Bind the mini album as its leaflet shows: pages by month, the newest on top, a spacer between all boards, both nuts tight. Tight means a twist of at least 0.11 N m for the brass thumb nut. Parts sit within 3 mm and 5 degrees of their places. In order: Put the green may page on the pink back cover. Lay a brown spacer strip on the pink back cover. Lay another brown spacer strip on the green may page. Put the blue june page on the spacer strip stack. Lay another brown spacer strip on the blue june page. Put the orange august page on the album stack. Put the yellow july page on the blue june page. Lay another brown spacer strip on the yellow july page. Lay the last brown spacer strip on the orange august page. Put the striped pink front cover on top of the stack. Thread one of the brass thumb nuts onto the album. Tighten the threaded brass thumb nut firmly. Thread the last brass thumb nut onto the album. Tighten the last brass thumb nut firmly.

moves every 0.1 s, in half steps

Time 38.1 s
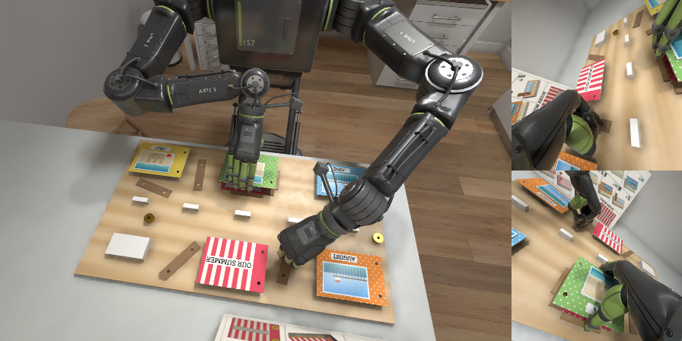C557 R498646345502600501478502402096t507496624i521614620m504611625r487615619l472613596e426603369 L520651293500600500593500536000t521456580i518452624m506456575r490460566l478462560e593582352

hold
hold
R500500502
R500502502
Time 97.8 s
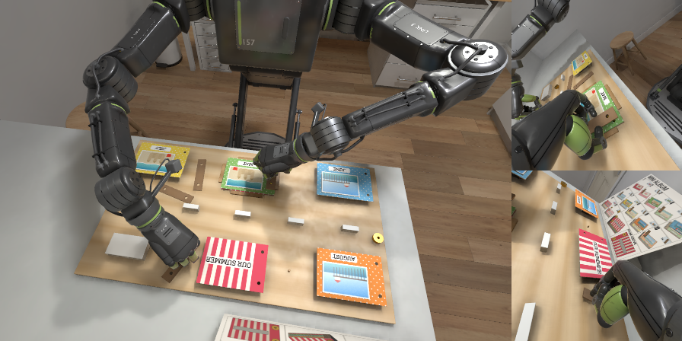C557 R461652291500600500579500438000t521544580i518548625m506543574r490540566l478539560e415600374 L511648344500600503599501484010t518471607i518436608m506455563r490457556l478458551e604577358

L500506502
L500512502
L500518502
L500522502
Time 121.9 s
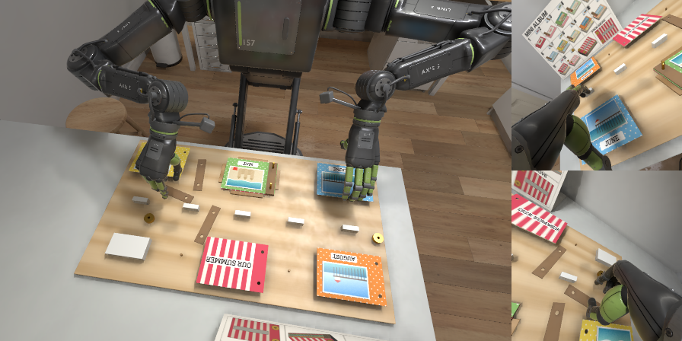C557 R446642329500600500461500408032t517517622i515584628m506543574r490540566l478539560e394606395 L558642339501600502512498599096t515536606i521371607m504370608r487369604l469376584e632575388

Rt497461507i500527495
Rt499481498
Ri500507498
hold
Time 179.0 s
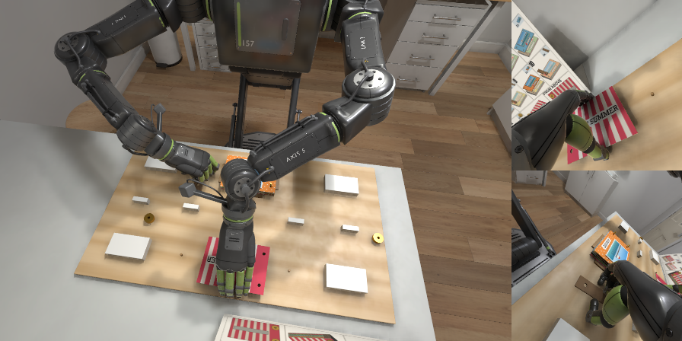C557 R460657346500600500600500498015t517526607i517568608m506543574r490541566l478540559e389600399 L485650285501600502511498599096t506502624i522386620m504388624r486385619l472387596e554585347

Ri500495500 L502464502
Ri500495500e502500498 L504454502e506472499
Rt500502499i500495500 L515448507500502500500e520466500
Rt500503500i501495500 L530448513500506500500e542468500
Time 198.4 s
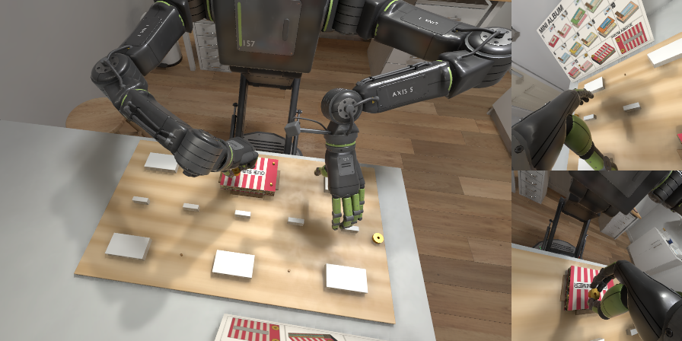C557 R489637338500600499554501584017t515531624i523562625m506564625r490543556l478541551e425594368 L545637315500600500480500598096t515524617i522382617m504381618r488382614l472385594e611574363

R585498545502450500500 L589498450500486500500
R575498540502456500500e576494478 L586498453500486500500e535500531
R566498535500462498500e569482483 L580498455498486500500
R553500531500468498500t500508498e557478488 L570496461498488500500
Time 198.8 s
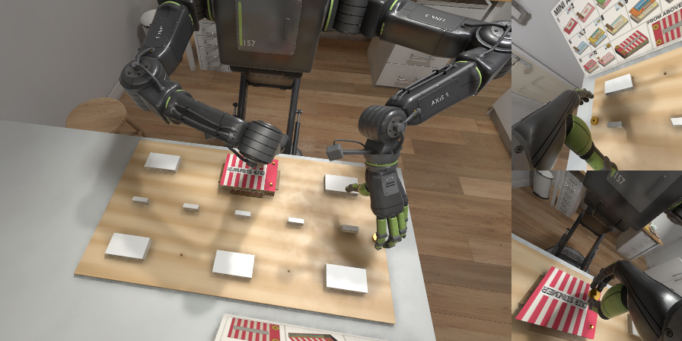C557 R506637346500600500524500597017t515531624i523562625m506564625r490543556l478541551e441592363 L563637305500600500470500595096t515524617i522382617m504381618r488382614l472385594e620574370

R545502525500472500500e554484492 L563500467500490498500
R534506521500478500500i500497499e544492495 L551506473500492498500
R524506514500486498500l500500499e530492497 L540512478498492500500
R509504509500492498500t500506498i500498499 L525518487
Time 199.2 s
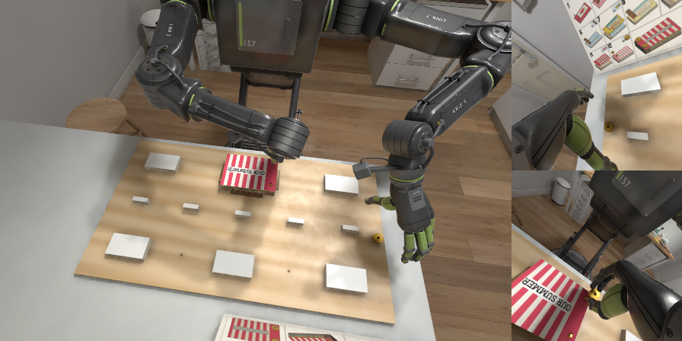C557 R513639350500600500509500600017t515531624i524562625m506564625r490543556l478541551e451590362 L574639298500600500464500593096t515524617i522382617m504381618r488382614l472385594e622576373

R500500504 L514518495500498500500
L504512500
Rl501500501
hold
L498496502
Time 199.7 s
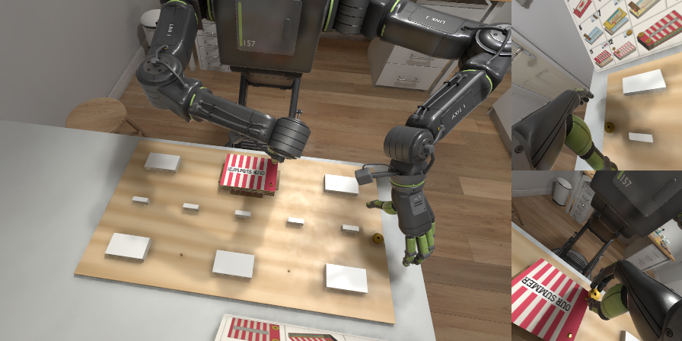C557 R513639350500600500509500600017t515531624i524562624m506564625r490543556l479541551e451590361 L576642298500600500464499593096t515524617i522382617m504381618r488382614l472385594e623577373

hold
hold
R496498502 L496496502
R494498503 L494496503
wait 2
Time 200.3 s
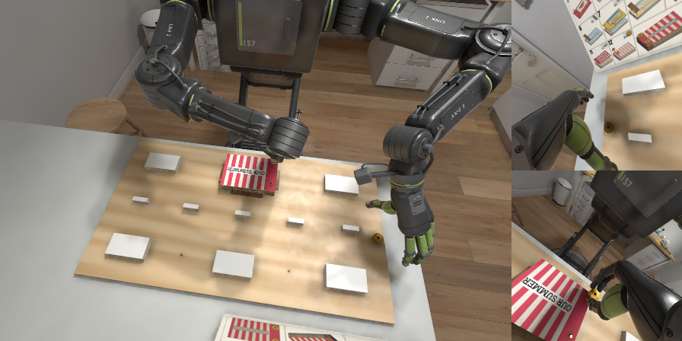C557 R513639350500600500509500600017t515531624i524562624m506564625r490543556l479541551e450590362 L575642298500600500464500593096t515524617i522382617m504381618r488382614l472385594e622577373

hold
Li500501500m500501500
Lt500497501i500504502m501502501r500509503l500501501
Lt500493504i501508505m501506503r500541503l501520511
Lt503490506i502509506m502509506r501572478l505556507
Lt502491505i502512506m502510506r502563457l507572479
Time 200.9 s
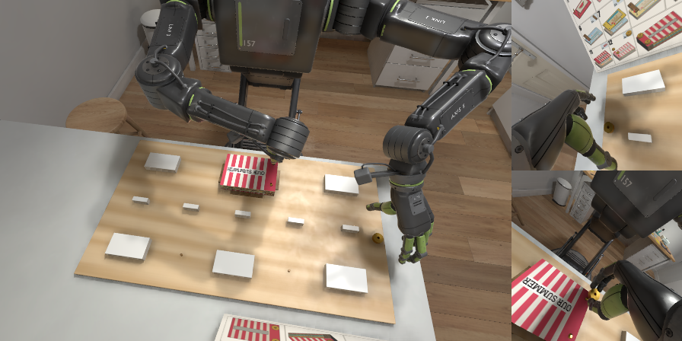C557 R513639350500600500509500600017t515531624i524562624m506564625r490543556l479541551e450590362 L575642298500600500464499593096t517517621i523390622m506388623r488442606l475426606e622577373

Lt500494503i501506503r502535456l505551457
Lt498497501r501508472l502520460
Li500499500l501501481
Lr500500494l501500494
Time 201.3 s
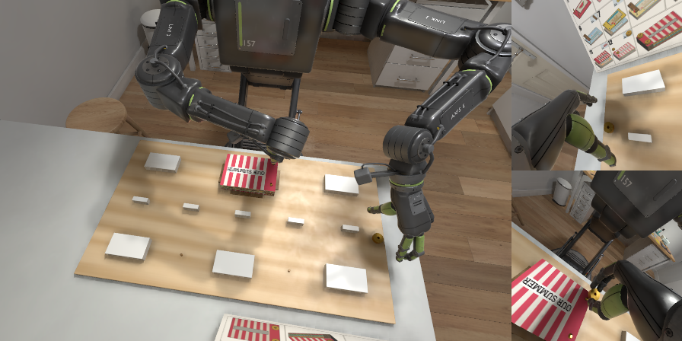C557 R513639350500600500509500600017t515531624i524562624m506564625r490543556l479541551e450590362 L575642298500600500464499593096t515513623i524394624m507393625r490460568l478461561e622577373

R498502500500500502500 Lt500488502i500511501m500512500l501500498
R498510496 L498498500t500486502i500512501
R498514496 L498502500t500486501i500512500m500511500l500500499
R498512498 L498504500500498498500i500511500m500512500
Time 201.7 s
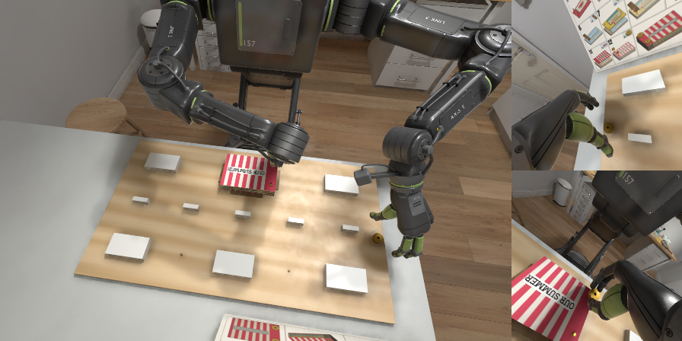C557 R512642349499600500509500600017t515531624i524562624m506564625r490543556l479541551e451591362 L575642298500600500463500593077t515499625i524408625m507406625r490460566l479461560e622577373

R500506500 L498504502i500512500m500512500
R500504502 L496502502i500512500m500512500
L498504502498500500500t500499498i500511500m500512500
L498504500t500492499i500505500m500505500
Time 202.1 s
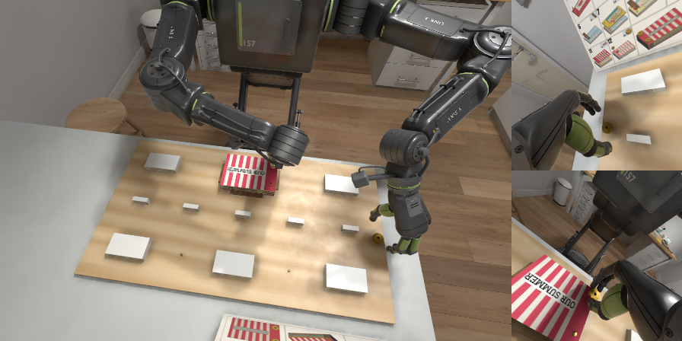C557 R513643349499600500509500600017t515531624i524562624m506564625r490543556l479541551e452592362 L575644297500600500463500593057t515495625i524423626m506422626r490460566l479461560e622578372

L498510500t500489500i500504500m500505500
L498520502t500488500m500503500
L498524502t500498500i500503500
L498520502t500495499i500505499m500505499r500500498l500500498
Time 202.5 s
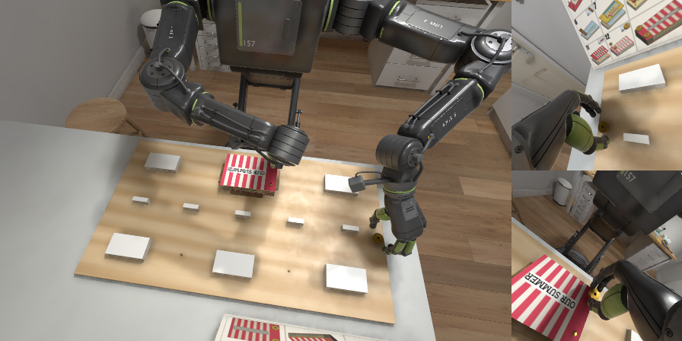C557 R513643349499600500509500600017t515531624i524562624m506564625r490543556l479541551e452592362 L575648297500600500463500593044t515485624i524426626m506426625r490460566l479461560e621579372

L498518502t500499500i500501500m500501500r500500501l501500500
L498514502t500494500i500501500m500502500r500499500l501500500
L498510502t500498500i500497500m500498500r500500501l500500501
Li500498500
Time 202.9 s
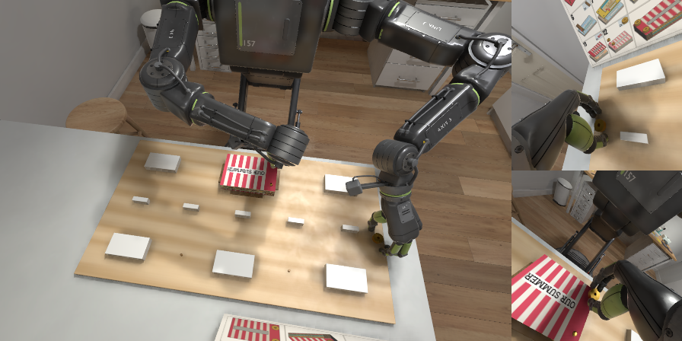C557 R513643349499600500509500600017t515531624i524562624m506564625r490543556l479541551e452591362 L575652297500600500463500593039t515480624i524427625m506427625r490460566l479461559e621581371

hold
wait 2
R498502502
R498508502
R498510502
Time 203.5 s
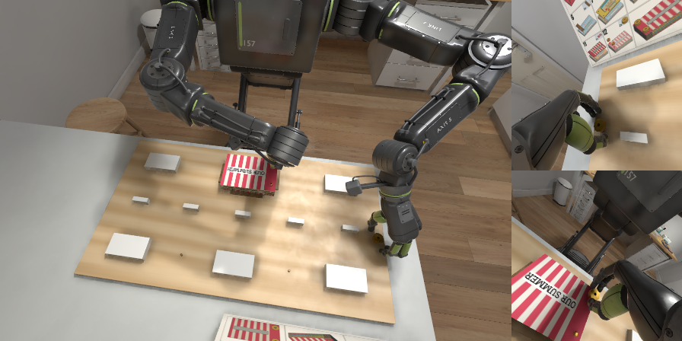C557 R512644349499600500509500600017t515531624i524562624m506564625r490543556l479541551e452592362 L574652297500600500463500593040t515481624i524426625m506426625r490460566l478461560e621581371

R498506502
R498496502t501508498
hold
hold
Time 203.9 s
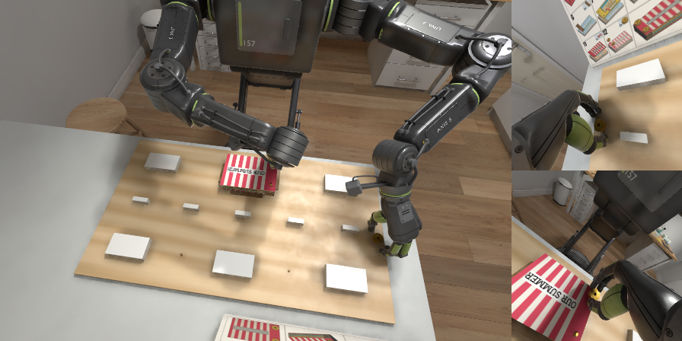C557 R512644349499600500509500600017t515531624i524562624m506563625r490543556l479541551e452592362 L575652297500600500463500593040t515481624i524426625m506426625r490460566l478461560e621581371

Ri499498500l500500499
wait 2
R498498504500544500500
R498498504498586500500t500507499
R496498504498600498500e405508516
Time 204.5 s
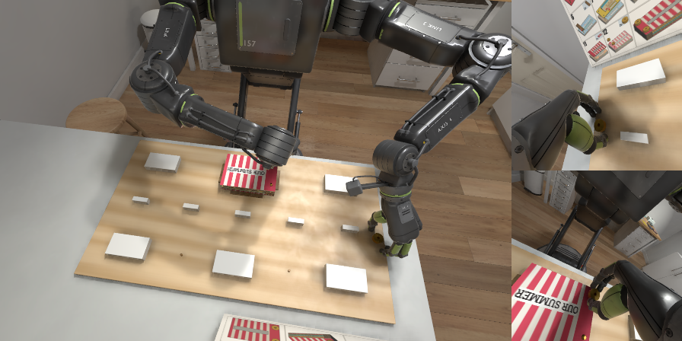C557 R512644349499600500540501592017t516531624i523562625m506563625r490543556l478541551e443594363 L575652297500600500463500593040t515481624i524426625m506426625r490460566l478461560e621581371

R498498504500600498500t500508498
R500498504502596498500t501509498i500497499m500494498
R500500504500592498500t501510497e428492524
R500500504500586500500
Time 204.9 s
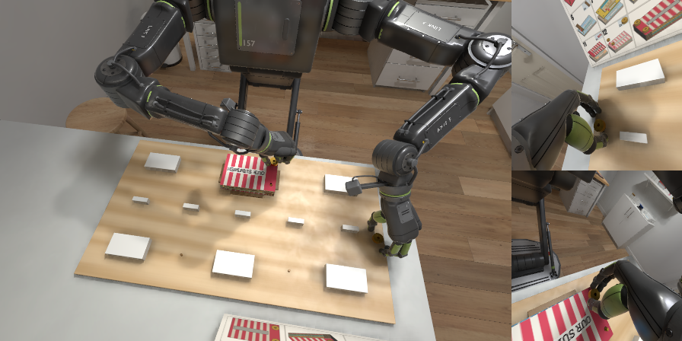C557 R513644349499600500591501541017t515531624i523561624m506563625r490543556l478541551e425593368 L574652297500600500463500593040t515481624i524426625m506426625r490460566l478461560e621581371

R500498504500578500500
R500498504500574500500e465468514
R500498502500570498500
R500498502500546498500
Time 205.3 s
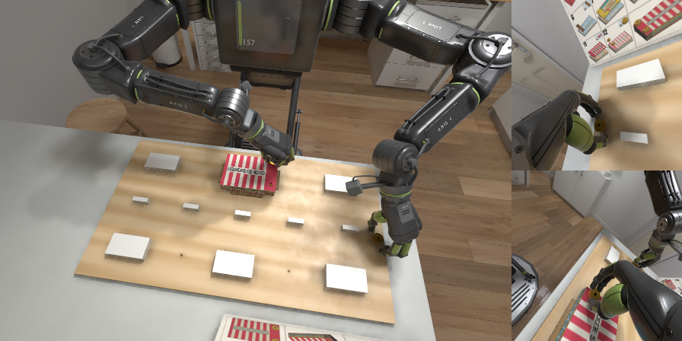C557 R513644350500600500599500485017t515531624i523561624m506563625r490543556l478541551e417587371 L575652297500600500463500593040t515481624i524426625m506426625r490460566l478461560e621581371

hold
R498498502t501508498i499498500m500495498r499500499
hold
R498498502500504500500t501507499i500499500
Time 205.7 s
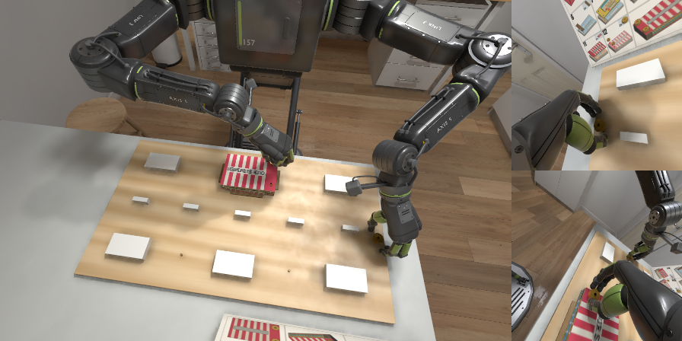C557 R513644350500600500598500478017t515531624i523561625m506563625r490543556l478541550e416587371 L575652297500600500463500593040t515481624i524426625m506426625r490460566l478461560e621581371

R498500504500528500500l500500501e498516502
R498500504500558502500
R498500502500572502500
R500500502500576500500t501508498i499497499m500494498
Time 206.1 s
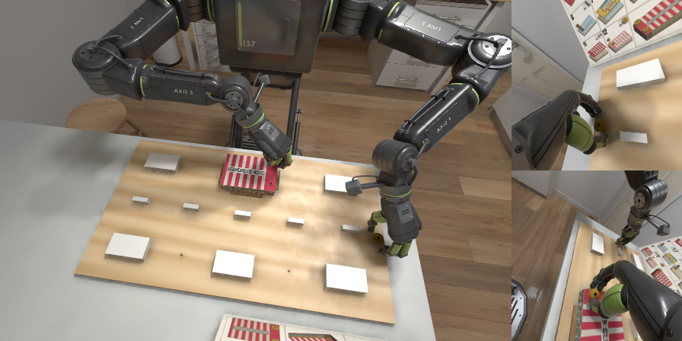C557 R513644350499600500583501445017t515531625i523562625m506564625r489543556l478541551e417589371 L574652297500600500463500593040t515481624i524426625m506426625r490460566l478461560e621581371

R500500502500582500500t501509497m500493498
R500500500500588500500t501510497
R500502500500594502500
R500500500500598502500e592514472
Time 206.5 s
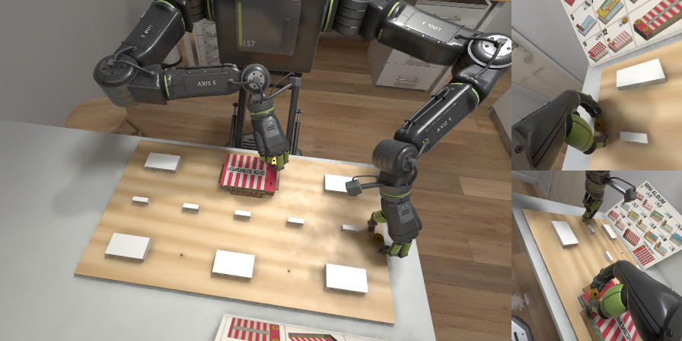C557 R513644349501600501532501405017t516531624i523562625m506563625r489543556l478541551e428595367 L574652297500600500463500593040t515481624i524426625m506426625r490460566l478461560e621581371

R500500500500602502500e600500474
R498500500500600502500e598470476
R498500502498568504500e573466484
R498500502498526504500
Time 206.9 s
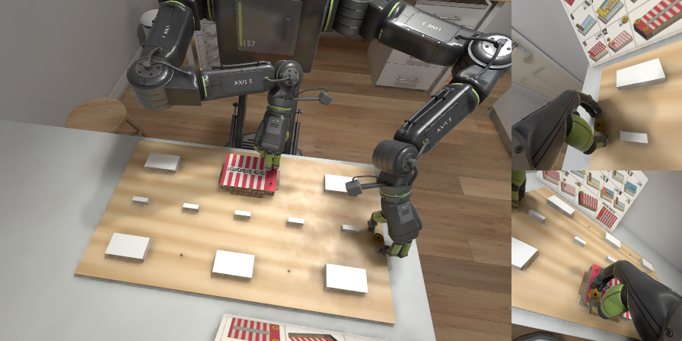C557 R513644349501600500466500406017t515531624i523561625m506563625r489543556l478541551e446591362 L575652297500600500463500593040t515481624i524426625m506426625r490460566l478461560e621581371

hold
R496500502
Rt500508498m500495498
Rt500504499i500499500m500498499e504494500
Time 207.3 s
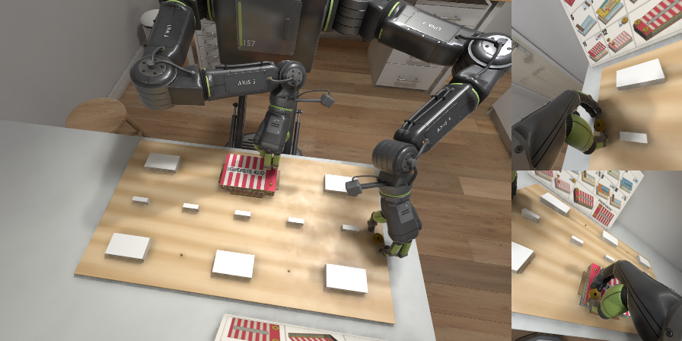C557 R513644349500600500464500407017t516531624i523561625m507563625r489543556l478541551e447591362 L574652297500600500463500593040t515481624i524426625m506426625r490460566l478461560e621581371

R498498502t500499500i500501500m500501500e502482498
Rt500497500i500503500m500503500e504478498
R498498502t500496500i500505500m500505500
Rt499491500i500509500m500509500r500499504l501498502e506484499
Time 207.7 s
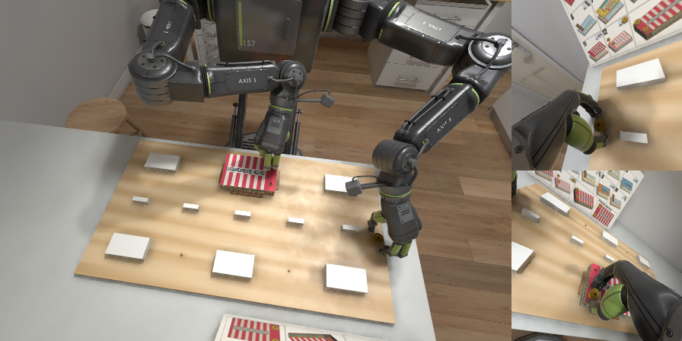C557 R513644349500600500464500407023t516528624i523564625m507566625r489543556l478541551e447587362 L575652297500600500463500593040t515481624i524426625m506426625r490460566l478461560e621581371

R498496502t499493500m500506500l501497503e506480499
Rr500498507l501499505e504486500
Rt500499500l500500503
Rr500501503l500500502
